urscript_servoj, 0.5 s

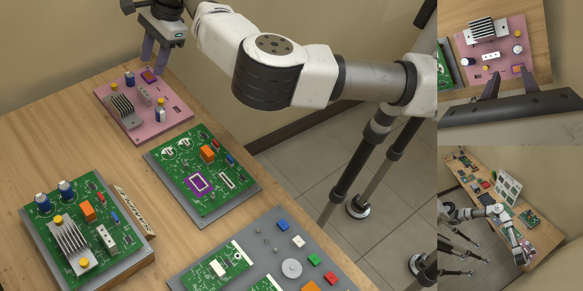R joints 29 97 99 83 100 89 -111, 507 -551 63, 32 -1 -95, -4 -100 -1, 43. Torso joints 599. Base. Camera 902 83 758, -42 -42 -80, -77 64 7
servoj([0.5112, 1.6849, 1.7321, 1.4569, 1.7419, 1.5448, -1.9346])
rq_move(156)
set_torso([0.599])
set_base([0.000, 0.000, 0.0000])

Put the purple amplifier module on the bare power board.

servoj([0.5628, 1.6341, 1.7699, 1.3768, 1.7828, 1.4969, -1.9224])
set_base([0.000, 0.000, 0.0002])
